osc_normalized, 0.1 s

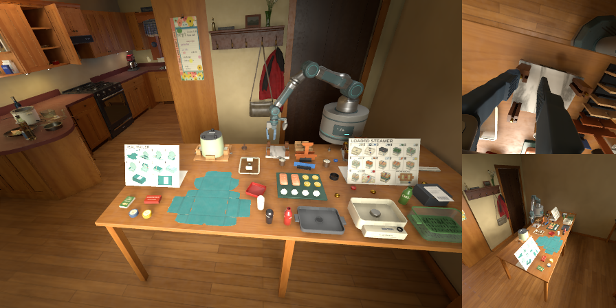R 339 -534 888, 3 3 -100, -19 98 2, 35. Base. Camera 1851 -239 1730, -76 -36 -55, -38 92 -7

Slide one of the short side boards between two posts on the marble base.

[-0.030, 0.066, 0.012, 0.007, 0.014, -0.155, 0.31, 0.000, 0.000, 0.000]
